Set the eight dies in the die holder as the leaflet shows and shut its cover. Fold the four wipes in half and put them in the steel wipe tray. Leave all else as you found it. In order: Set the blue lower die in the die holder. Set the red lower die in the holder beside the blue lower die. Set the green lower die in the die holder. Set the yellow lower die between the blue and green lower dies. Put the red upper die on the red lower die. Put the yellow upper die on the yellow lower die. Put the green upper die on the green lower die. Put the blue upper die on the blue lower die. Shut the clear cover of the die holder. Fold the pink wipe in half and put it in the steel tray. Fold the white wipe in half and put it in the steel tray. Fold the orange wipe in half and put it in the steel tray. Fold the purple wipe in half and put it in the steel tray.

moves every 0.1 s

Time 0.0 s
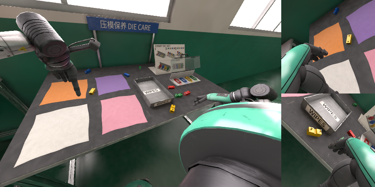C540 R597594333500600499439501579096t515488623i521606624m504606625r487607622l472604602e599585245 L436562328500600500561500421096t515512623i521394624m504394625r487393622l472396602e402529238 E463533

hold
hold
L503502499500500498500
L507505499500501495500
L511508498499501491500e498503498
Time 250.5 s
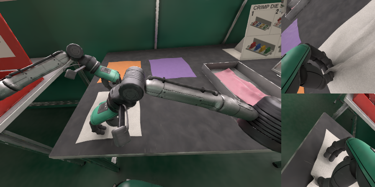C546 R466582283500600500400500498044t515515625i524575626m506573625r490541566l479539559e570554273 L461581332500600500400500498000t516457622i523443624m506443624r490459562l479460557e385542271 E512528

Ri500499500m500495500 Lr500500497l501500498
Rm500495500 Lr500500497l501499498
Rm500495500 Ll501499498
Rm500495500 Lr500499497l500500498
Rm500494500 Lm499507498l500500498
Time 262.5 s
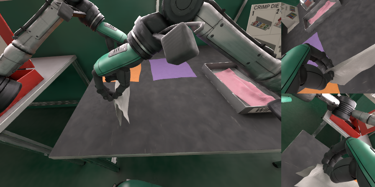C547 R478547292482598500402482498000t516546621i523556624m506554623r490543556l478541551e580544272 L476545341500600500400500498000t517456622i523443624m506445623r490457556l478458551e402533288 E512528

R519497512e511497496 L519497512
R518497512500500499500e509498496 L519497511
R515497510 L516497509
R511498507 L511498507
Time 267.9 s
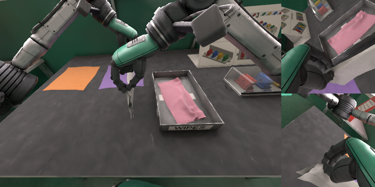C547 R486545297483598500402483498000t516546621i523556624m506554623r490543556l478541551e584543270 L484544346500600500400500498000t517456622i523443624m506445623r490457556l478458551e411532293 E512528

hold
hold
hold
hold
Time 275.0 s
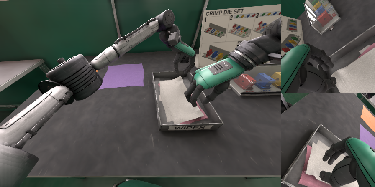C546 R543564298504600500400504500022t515529625i523565625m506565626r490540566l478539559e613548242 L542563347501600500400501500021t515471624i523435625m506435625r490460566l478461559e454535299 E512528

R487485499500500505500 L486484500
R492491499500500503500 L490491500
hold
hold
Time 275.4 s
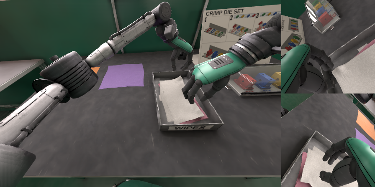C546 R540561298500600500400500499022t515529625i523565625m506565626r490540566l478539559e612548243 L539560346500600500400500500021t515471624i523435625m506435625r490460566l478461559e451534300 E512528

R500500500
hold
B503506502
B507516504
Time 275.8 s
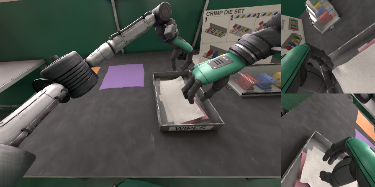C546 R540561298499600500400499500022t515529625i523565625m506565626r490540566l478539559e612548243 L539560347500600501400500500021t515471624i523435625m506435625r490460566l478461559e451534300 E512528

B512528507
B516539511
B519548513
B522555514
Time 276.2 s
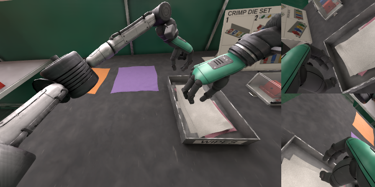C546 R540561298500600500400500500022t515529625i523565625m506565626r490540566l478539559e615548241 L539560346500600500400500500021t515471624i523435625m506435625r490460566l478461559e454534298 E512528

B524559515
B525561516
B524560517
B523556516
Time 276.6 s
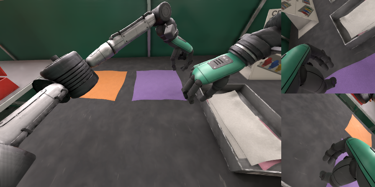C547 R540561298500600500400500499022t515529625i523565625m506565626r490540566l478539559e615548240 L539560346500600500400500500021t515471624i523435625m506435625r490460566l478461559e455534298 E512528

B520550514
B517542511
B513533508
B509521506
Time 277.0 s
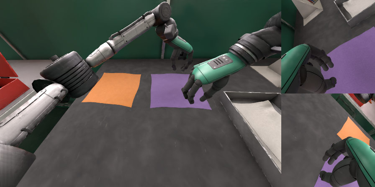C547 R540561298500600500400500499022t515529625i523565625m506565626r490540566l478539559e614548242 L539560346501600500400501500021t515471624i523435625m506435625r490460566l478461559e453534299 E512528

B504509503
hold
hold
hold
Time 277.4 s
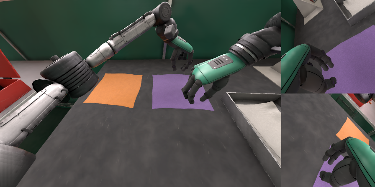C546 R540561298500600500400500500022t515529625i523565625m506565626r490540566l478539559e612548243 L539560346500600500400500500021t515471624i523435625m506435625r490460566l478461559e451534300 E512528

hold
R489500503500501500500t500498500i500502500m500502500 L490501503t500503500i500497500m500497500
R479501506500502500500t500493500i500507500m500507500 L481501505t500509500i500491500m500492500
R467502509500502500500t500487500i500513500m500512500 L471501508t500514500i500486500m500486500
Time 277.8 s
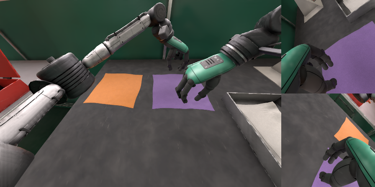C546 R534562300500600500400500501029t515525625i523569625m506569626r490540566l478539559e610548246 L534561348500600500400500500031t515476624i523430625m506430625r490460566l478461559e448534300 E512528

R460502511500503500500t500483500i500516500m500516500 L464502511t500513500i500487500m500487500
R457503511500504500500i500512500 L461503512
R457502512501504500500 L461503512
R458502511501503500500 L462503511e476501498
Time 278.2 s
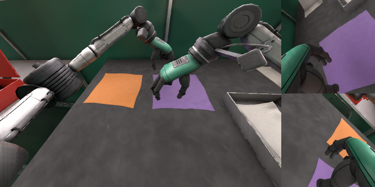C546 R517563304500600500400500506058t515510625i523583626m506583626r490540566l478539559e600549257 L518562353501600500400501500052t515486624i523420625m506419625r490460566l478461559e438537300 E512528

R458502511500503501500 L462502511
R457503512500504501500 L462502511
R457503512501504501500e472495521 L461504511
R457503512501503500500 L461503512
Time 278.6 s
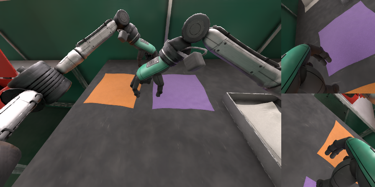C546 R499564309500600500401500511059t515510625i523583626m506583626r490540566l478539559e589548266 L501564358501600500400501500053t515487624i523419625m506419625r490460566l478461559e428538298 E512528

R458502511501503500500 L462502512
R458502511500504501500 L462502511500501501500
R458502511500504501500 L462503511
R457504512501504501500 L462504511e488497497
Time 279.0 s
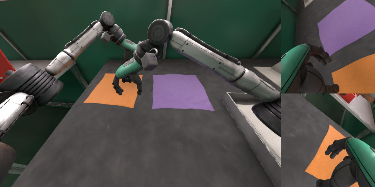C546 R481566314500600499401500516059t515510625i523583626m506583626r490540566l478539559e575546273 L485565363500600500400500501053t515487624i523419625m506419625r490460566l478461559e422539297 E512528

R457504512501503500500 L462505512499500500500e489496497
R458507512501502500500 L462507512
R459511511e465495507 L464511511
R462514510e470490505 L467514511
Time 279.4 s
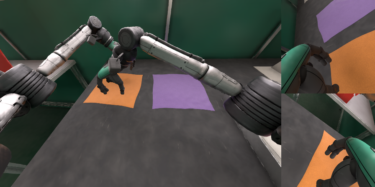C547 R463569319500600499402501518059t515510625i523583626m506583626r490540566l478539559e559544277 L469568367500600500400500501053t515487624i523419625m506419625r490460566l478461559e418538295 E512528

R467516509e475487503 L472517509
R479518507e486489501 L483518505
R491518503e496494500 L493517502
R499512501e502498500 L499511500
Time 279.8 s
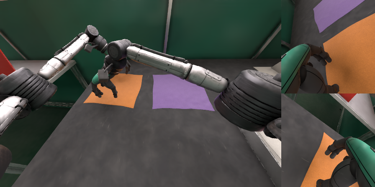C546 R455577321500600500402500518059t515510625i523583626m506583626r490540566l478539559e552540278 L463576370500600499400500501053t515487624i523419625m506419625r490460566l478461559e417540295 E512528

R501504500500500501500
hold
R500499500
L500499500
hold
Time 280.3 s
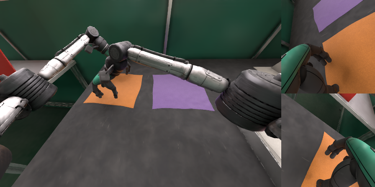C546 R456577321500600500402500518059t515510625i523583626m506583626r490540566l478539559e552539278 L463576370500600500400500501053t515487624i523419625m506419625r490460566l478461559e417541295 E512528

R501502501 L501502501
R502506502e503500500 L501506502
R503509502e504499500 L502509501
R502509501e504498500 L501509501
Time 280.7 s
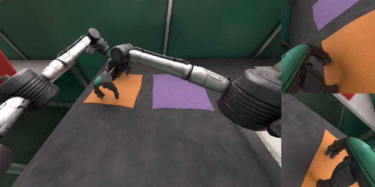C547 R456580322500600500402500518059t515510625i523583626m506583626r490540566l478539559e553539278 L464579370500600499400500501053t515487624i523419625m506419625r490460566l478461559e418541295 E512528

R500507500e503496499 L501506500
R500506499e502496500 L500504499
R500503500500500501500e502495500 L500502499
R500503500e502496500 L500503500
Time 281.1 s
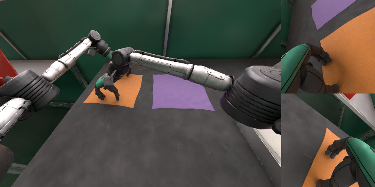C546 R456582322499600500402499518059t515509625i523583626m506583626r490540566l478539559e553538279 L464581370500600500400500501053t515487624i523419625m506419625r490460566l478461559e418542295 E512528

R500502500m500501500e501496500 L500503500
hold
R500502500500500500500t500500499
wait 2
Rt500505500i500495500m500495500 Lt500494500i500505500m500505500
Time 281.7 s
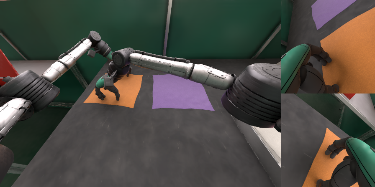C546 R456582322499600500402499518059t515509624i523583626m506584626r490540566l478539559e554536279 L464581370501600500400501501053t515487624i523420625m506419625r490460566l478461559e418543295 E512528

R500502500t500506501i500490500m500490500 Li500510500m500510500
Ri500495500m500495500 Li500505500
Ri500495500m500494500 Lt500495500i500505500m500505500
Rm500496500 Lt500496500i500503500m500505500
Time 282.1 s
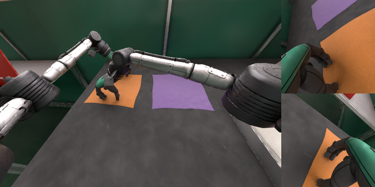C546 R456582322499600500402499518051t515511625i523576626m506577626r490540566l478539559e553536279 L464581370501600500400501501042t515483624i523426625m506425625r490460566l478461559e418543295 E512528

Ri500497500 Lt500496500
Rt500501500i500499500m500499500 Lt500495500
Rt501510499i500495499m500496499r500500499l501500499 Lt500495499i500502499m500503499
Rt501519497i499491498m500492497r500500497l501500497 Lt501487497i500506499m500507498r500499498l501500498
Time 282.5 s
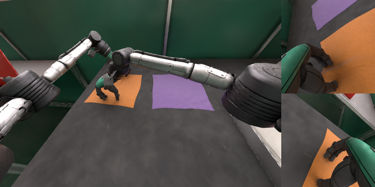C546 R456582322499600500402499518047t515511625i523573625m506574626r490540566l479539559e553536279 L464581370501600500400501501036t515479625i523429625m506426625r490460566l478461559e418543295 E512528

Rt502525496i499489498m500489497 Lt502480495i499510498m500511497r500500497
Rt502524495i499490498m500491497r500500497 Lt502481495i499509498m500511497l501500497
Rt501513497m500494499r500500497l500500498 Li499509498m500508498r500500497
Rt500502500i500496500m500497500l501500498 Lt498515504i501493502m500495503r500500502l500500502
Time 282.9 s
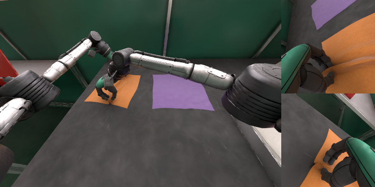C546 R456583322499600500402499518012t516535620i522561623m506562622r490540562l479539556e554536278 L464581370500600500400500501007t517459619i523438623m506437622r490460563l479461556e418543295 E512528

Rt499495502i501499501m500499502r500500497l501501498 Lt498518505i501490502r500500502
Rt499493503r500500497l500501498 Li501488502
Ri501500501r500501498 Li501489502m500494501r500500502
Rm500499501 Lt500505500m500494501l500500501
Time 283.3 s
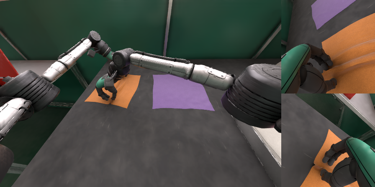C546 R456583322499600500402499518014t516532622i523560624m506561624r490540559l479540554e554537279 L464581370500600500400500501027t515474624i523430625m506433625r490460565l479461559e418542295 E512528

R500501500t500496501i500499501r500502501l500500501 Lr500500501
Rr500501502l500500502 Lt500504500m500496501
Rr500500503 Lt500501500i501494501
Rl500499502 Lt500499500
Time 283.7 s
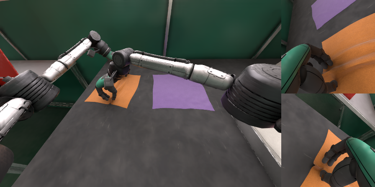C546 R456582322499600500402499518015t516530623i523559625m506560625r490541561l478540555e554537279 L463581370500600500400500501034t515478624i524430625m506429625r490460566l479461560e418542295 E512528

Rr500499502l501499502
R500502500r500500502l501499502
R499501500500500501500t500497501
R497501500r499500502l500500501 Lm500497502
R496502501500500501500l500500501
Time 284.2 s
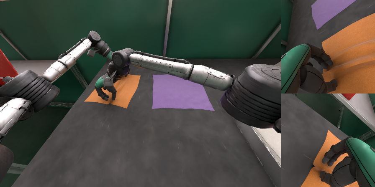C546 R456582322498600500402498518017t515528624i523559625m506560625r490541564l479539557e553537279 L463581370500600500400500501033t515477624i524430625m506429625r490460566l479461560e418542295 E512528

R494502501
R494502501
R495502501500500500500
R496502501500500498500t500502500i501510501m500509501r500500502l500500501
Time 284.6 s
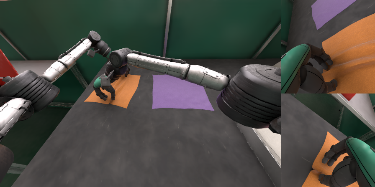C546 R454582322498600500402498518023t515521625i523559625m506561625r490540564l479539558e551537279 L463581371500600500400500501033t515477624i524428626m506430625r490460566l479461560e418543295 E512528

R497502501500500497500t500499500i500513501m500513501 Li500496500m501496501
R498502500499500497500i500513500l500500501 Li500497500
Rt501499499i500510500
R499502501500500499500i501509500m501504500
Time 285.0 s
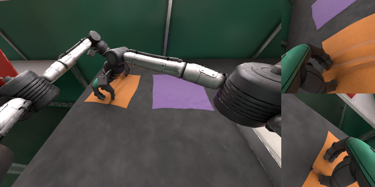C546 R453582322502600499402502518035t515520624i523570625m506571625r490540566l478539559e549536279 L463581370500600500400500501033t515477624i524428625m506430625r490460566l479461560e418542295 E512528

Ri501508500m501505500 Li500498501m500495502
Ri501508501 Li500499501
Rm500504501
Ri501506501m500503501 Li500499500
R500502500t500504501i500498501m500497501 Lt500496500i500507499m500504500
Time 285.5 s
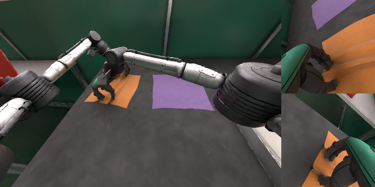C546 R453582323502600500402502518039t515520624i524573625m507574625r490540566l478539559e548536279 L463581371500600500400500501033t515477624i524428626m506430625r490460566l479461560e417542295 E512528

R501502500500500500500i500497501m500496501 Lm500505500
R503502500t500504500i500496500m500496500 Lm500505500
R505502500500500500500t500505500i500494500m500494500 Lt500497501i500505500m500505500
R505503500t500506500i500493500m500498500 Li500504500m500501500
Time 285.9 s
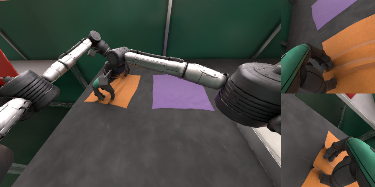C546 R454582322501600500402501518032t516524624i524570626m507572626r490540566l478539559e550536279 L464581370501600500400501501024t515473624i524435625m506433626r490460566l479461560e418543295 E512528

R505502500 Lt500497500i500504500
R505503500499500500500t499505500i500498500 Lt500495500i500505500
R505503500t499505500i500497499 Lt500494500i500505500
R505503500500500500500t500505500 Li500505500m500501500
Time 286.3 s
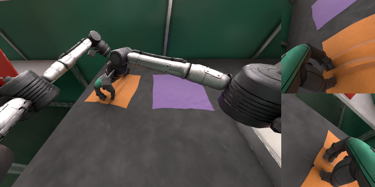C546 R455582322500600500402500518027t515530625i524571627m507571626r490540566l478539559e552536279 L464581370501600500400501501020t515471625i524440625m506432626r490460566l479461560e418543295 E512528

R505503500t500505500 Lt500493500i500505500
R505503500500500500500t500505499 Lt500492499i500505500
R504503500t500505500 Lt500497499i500505500
R503503501500500500500t500504500 Li500506500
